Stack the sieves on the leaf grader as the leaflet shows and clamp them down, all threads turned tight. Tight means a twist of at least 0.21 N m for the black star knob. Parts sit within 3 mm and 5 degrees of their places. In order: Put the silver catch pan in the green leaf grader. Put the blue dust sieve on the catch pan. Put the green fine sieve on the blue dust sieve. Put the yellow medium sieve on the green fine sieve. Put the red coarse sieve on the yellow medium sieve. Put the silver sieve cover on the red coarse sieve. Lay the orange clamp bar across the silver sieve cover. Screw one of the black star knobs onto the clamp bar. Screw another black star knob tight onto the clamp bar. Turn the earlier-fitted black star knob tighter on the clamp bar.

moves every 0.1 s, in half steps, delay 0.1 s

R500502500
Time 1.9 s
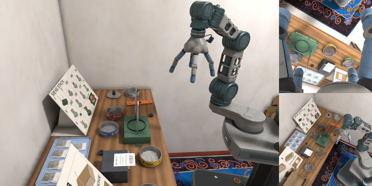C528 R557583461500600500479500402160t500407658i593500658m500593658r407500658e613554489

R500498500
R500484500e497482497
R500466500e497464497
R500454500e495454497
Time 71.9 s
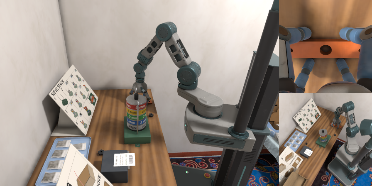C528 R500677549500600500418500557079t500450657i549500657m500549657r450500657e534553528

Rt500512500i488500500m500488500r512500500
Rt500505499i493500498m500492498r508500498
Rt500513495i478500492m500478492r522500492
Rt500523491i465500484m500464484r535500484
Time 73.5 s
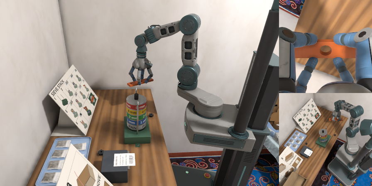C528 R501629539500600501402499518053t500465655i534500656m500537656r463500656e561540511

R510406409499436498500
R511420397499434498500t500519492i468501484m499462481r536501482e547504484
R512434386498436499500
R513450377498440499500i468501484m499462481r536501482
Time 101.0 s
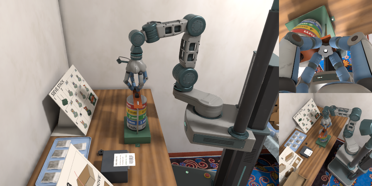C528 R492617488500600499588500547029t500477656i524500657m500525657r475500657e562540502

R501502502500390500500t500495501i505500500m500505500r495500500
R501504502501384502500t500497501
R500504500501384502500
R502502499500384500500
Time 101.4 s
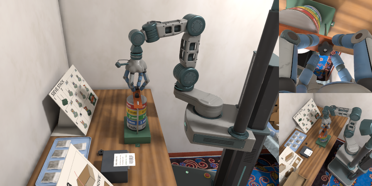C528 R492617489500600500533500594043t500470657i531500657m500531657r469500657e562540503

R500502500500386500500r500500501
R500502500500386500500
R500502500500384500500
R500502500500384500500
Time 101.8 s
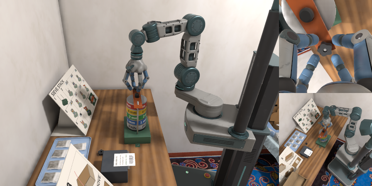C528 R492617488500600500453500588044t500469658i531500657m500531657r469500657e562540504

R500502500500384500500
R500502500500386500500
R500502500502386499500
R500502500500384500500
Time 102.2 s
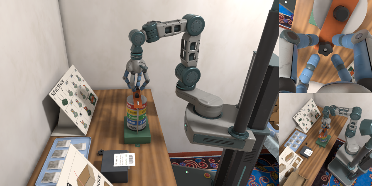C528 R492617488500600500403500524044t500469658i531500657m500531657r469500658e562540505

R500502500500384500500
R500502500500386500500
R500502500500386500500
R500502500500384500500
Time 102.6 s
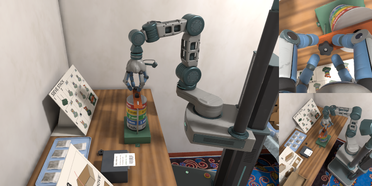C528 R492617488500600500417500444044t500469658i531500657m500531657r469500658e561540505

R500504500501384502500
R500504500501386502500
R500502500500386500500
R500502500500384500500
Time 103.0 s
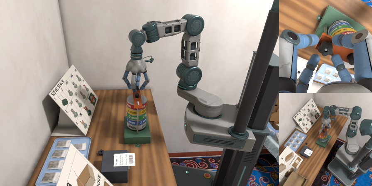C528 R492617488500600500486500401044t500469658i531500657m500531657r469500658e561540506

R500502500500384500500
R502502499501384502500
R499502498501386502500
R500502500500386500500
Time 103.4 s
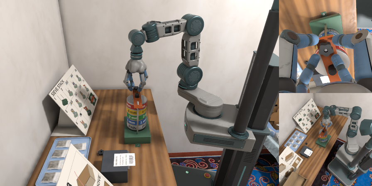C528 R492617488500600500564500423044t500469658i531500657m500531657r469500658e561540506

R500502500502396499500t500512500i489500500m500488500r512500500
R500504500500414500500
R500504500500444500500t500503499i497500499m500496499r505500498
R500504500500474500500t500510495i485500493m500485493r516500492
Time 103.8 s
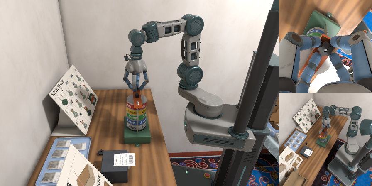C528 R492617488500600500599500486028t500477658i524500657m500524658r476500658e561540506

R500504500t500517491i475500486m500474486r527500485
Ri475500487m500475486
Rt500516492i474500486m500474485r527500485
Ri473500485m500473484r528500484
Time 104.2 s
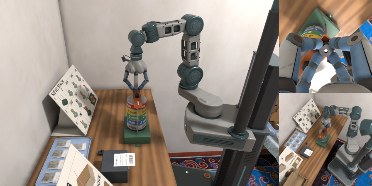C528 R492618488500600500600500498023t500480656i522500656m500522657r478500657e561540506

Rt500517491i472500484m500472483r529500483
R502500501m500471483
Ri471500483r530500482
Rt500519489i469500481m500469480r532500480
Rt500521487i466500478m500465477r535500477
Rt500522487i464500477m500464476r537500476
hold
R502500501500504500500
R502500501500526500500r537500475
R502500501501554502500
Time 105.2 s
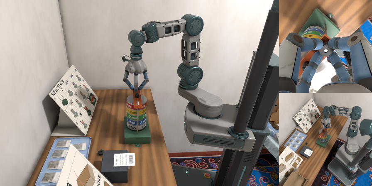C528 R492618488500600500600500495023t500480656i522500656m500522656r479500657e561540506

R502500501500584500500e504502505
R502500501500604500500
R502500501500614500500
R502500499500616500500
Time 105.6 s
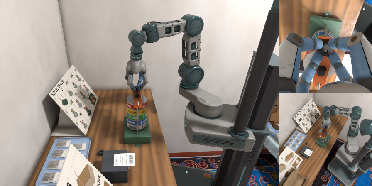C528 R492618489500600500578500437023t500480656i522500656m500522656r479500657e561541507

R502500499500616500500
R502500499500616500500
R502500499500616500500
R500500500500616500500
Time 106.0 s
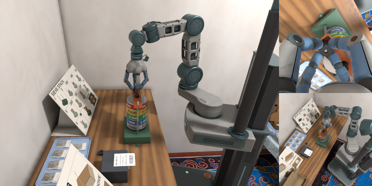C528 R493618489500600500505500400023t500480656i522500656m500522656r479500657e562540507

R500500500500616500500t500521488i464501476r537501475
R500500500500616500500
R500500500500616500500e499500502
R500500500499616498500
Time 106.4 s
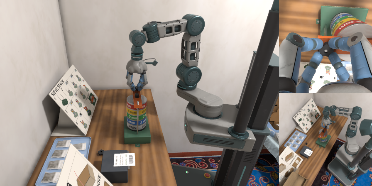C528 R493618489500600500429500429023t500480656i522500656m500522656r479500657e562540506

R498500501500614500500
R498500501500614500500i464501476r536501475
R498500501500616500500i464501476r536501475
R498500501500616500500i464501476r536501475
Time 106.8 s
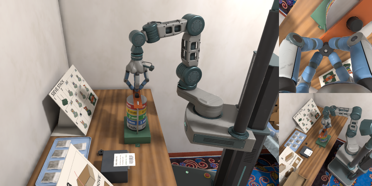C528 R493618488500600500400500504023t500480656i522500656m500522656r479500657e562540506

R498500501500616500500i464501476r536501475
R499500502500616500500i464501476r537501475
R499500502500616500500i464501476r537501475e501500502
R499500502500616500500i464502476r536502475
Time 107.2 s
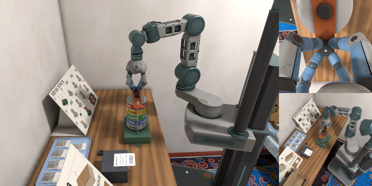C528 R493618488500600500436500577023t500480656i522500656m500522656r479500657e562540505

R499500502498616501500i464502476r537502475
R499500502500618500500i464502476r536502475
R501500502500616500500i464502476r537502475
R501500502500616500500i464502476r537502475
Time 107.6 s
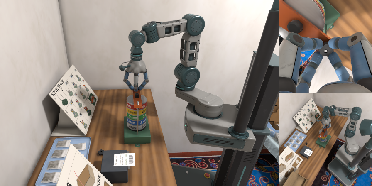C528 R493618488500600500515500599023t500480656i522500656m500522656r479500657e561540504

R501500504500616500500i464502475r537502475
R501500504500612500500t500516492i472501483m500471483r529501483
R501500502500596500500t500506497i490501495m500490495r510501495
R501500502500570500500t500499500i501500500m500501500r499500500e502500501
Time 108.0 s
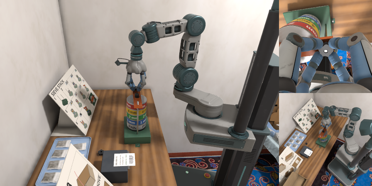C528 R492618488500600500582500557023t500480656i522500656m500522656r478500657e562540502

R501500502500514500500t500497500i503500500m500503500r497500500
R502498501500460500500t500496500i505500500m500505500r496500500
R502500501500416500500t500492500i508500500m500508500r493500499
R500502500500392500500t500491501i506500501m500506501r493500500
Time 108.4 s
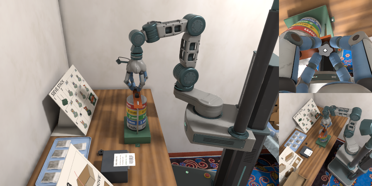C528 R493617488500600500582500558032t500475656i526500656m500526657r474500657e562540503

R500502500500382500500t500494501
R500502500500382500500t500498501r498500501
R500502500500382500500i501500500
R500502500500382500500
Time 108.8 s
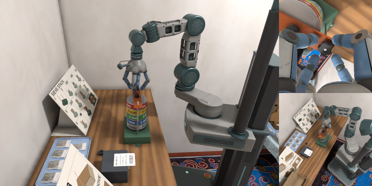C528 R493617489500600500512500599044t500468657i531500657m500531658r468500657e562540504

R500502500500380500500
R500502500500380500500
R500502500500382500500
R500504500500382500500
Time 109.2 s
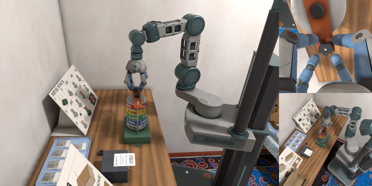C528 R493617489500600500432500573044t500468658i531500657m500531658r468500658e562540505

R500504500500382500500
R500502500500382500500
R500502500500380500500
R500502500500380500500
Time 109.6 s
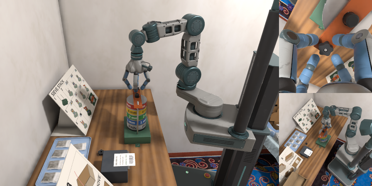C528 R493617488500600500400500497044t500468658i531500657m500531658r468500658e562540505

R500502500500382500500
R500502500500382500500
R500502500500382500500
R500502500500382500500
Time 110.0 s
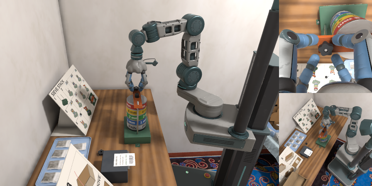C528 R493617489500600500438500422044t500468658i531500657m500531658r468500658e562540506

R500502500500382500500
R500502500501380502500
R500502500501380502500
R500502500500382500500
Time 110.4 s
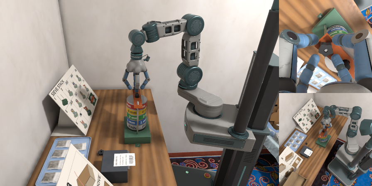C528 R493617489500600499519500402044t500468658i531500657m500531658r468500658e561540506

R500502500502382499500
R500502500501384502500t500506500i495500500m500494500r507500500
R502504499501402502500t500512500i489500500m500488500r513500500
R502504499500426500500t500512500i489500500m500488500r512500500
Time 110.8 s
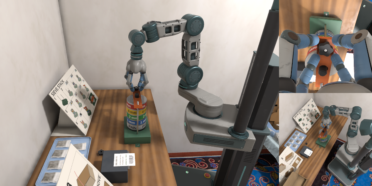C528 R493617489500600500585500448038t500472658i529500657m500528658r472500658e561540507

R499504498500458500500t500503499i496500499m500495498r505500498
R500504500t500510494i486500493m500484491r517500491
Rt500519488i473500483m500470481r530500481
Rt500518490m500471483r528500483
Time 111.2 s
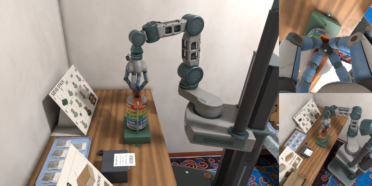C528 R493618488500600500596500472025t500478657i522500656m500522657r478500657e561540507

Rt500516492i477500487m500474485r526500485
R500500500500514500500
R500500500500538500500
R500500500500568500500
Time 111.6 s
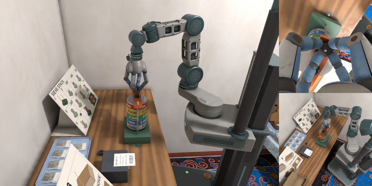C528 R493618488500600500594500465024t500479656i521500656m500522657r479500657e561540507

R500500500500592500500t500517491i475500485m500472483r527500483e501504504
R500500500500608500500t500519489i472500482m500469480r531500480
R500500500500612500500t500521488i468500480m500465477r534500478
R500500500500614500500t500522487i467500478m500464476r535500476
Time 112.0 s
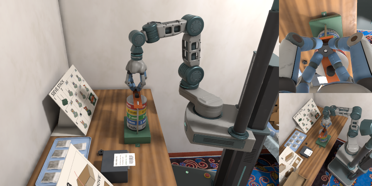C528 R493618488500600500551500414024t500479656i521500656m500522657r479500657e561541507

R500500500500614500500
R500500500500614500500
R500500500499612498500
R500500500500612500500
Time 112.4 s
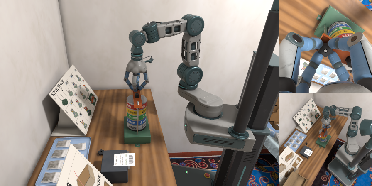C528 R493618488500600500472500404023t500479656i521500656m500521657r479500657e562540506

R500500500500612500500
R500500500500614500500
R500500500499614498500e497500503
R500500500499614498500
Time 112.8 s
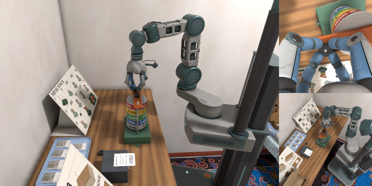C528 R493618488500600500411500455023t500479656i521500656m500521657r479500657e562540506

R501500502500612500500
R500500500500612500500
R501500502500614500500
R501500502500614500500
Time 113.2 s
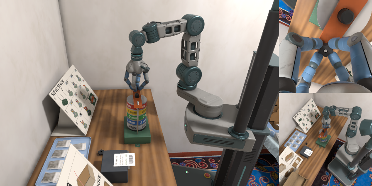C528 R493618488500600500406500534023t500479656i521500656m500521657r479500657e562540506

R501500502500614500500
R501500502498612501500
R501502502498612501500
R501500502500612500500
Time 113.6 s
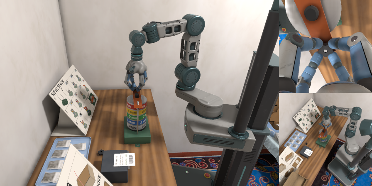C528 R493618488500600500460500592023t500479656i521500656m500521657r479500657e562540505

R500500500500614500500e500500500
R501502502500604500500
R501500502500584500500
R501500502500556500500
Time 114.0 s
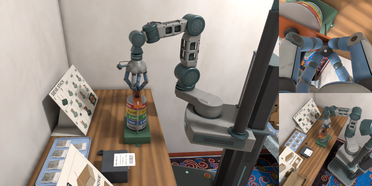C528 R493618488500600500535500594023t500479656i521500656m500521657r479500657e562540504

hold
R501500502500506500500
hold
hold
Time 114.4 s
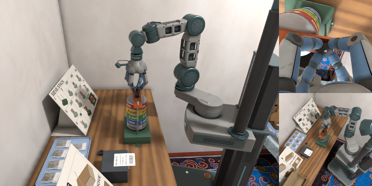C528 R493618488500600500551500586023t500479656i521500656m500521657r479500657e562540504

Rt500517492i474500485m500472483r528500484
R501498502t500506498i491500496m500490496r510500496
Rt500499500i501500500m500501500r499500500
Rt500497500i503500500m500503500r497500500
Rt500496499i505500499m500505499r496500499
Rt500492500i509500500m500509500r491500499
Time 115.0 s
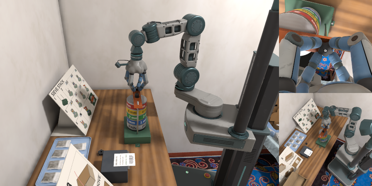C528 R493618488500600500551500586028t500476657i523500656m500524657r476500657e562540504

Rt500491500r492500500
Rt500495501i505500501
R500500500i502500501
R500484500
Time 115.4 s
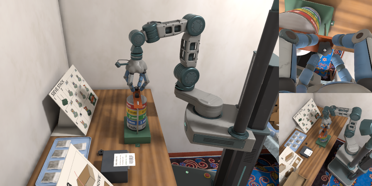C528 R493618489500600500551500586045t500467657i531500656m500532657r468500657e562540504

R499462498
R493444490500492500500
R485436477500484500500
R467450453500476500500
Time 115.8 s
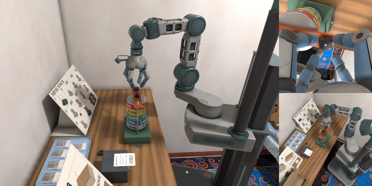C528 R492610488500600500549500587046t500468657i532500657m500533657r468500657e562540503

R450472430500468500500
R434502411500458500500
R427526403500448500500
R429546402500436500500
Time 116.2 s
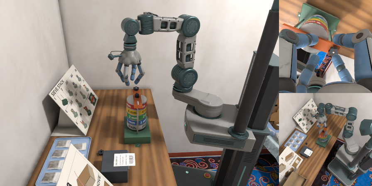C528 R483603475500600500528500596046t500468657i532500657m500533657r468500657e551540497

R431560404500424500500
R435572409500416500500
R439580414499412502500
R442588419499410502500e432540449
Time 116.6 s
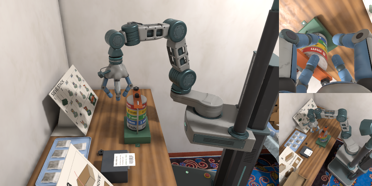C528 R468614455501600501477500597046t500468657i532500657m500533657r468500657e533544485

R446594426499412502500
R451602433499418502500
R456608438499426502500
R464616448498436501500
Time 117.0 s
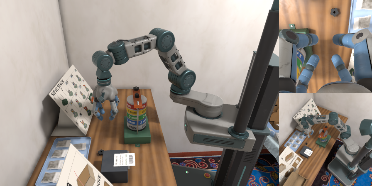C528 R457633440501600501425500566046t500468657i532500657m500533657r467500657e518554473

R469620459498446501500
R477614471499458502500
R486600481499470502500
R493576492499480502500
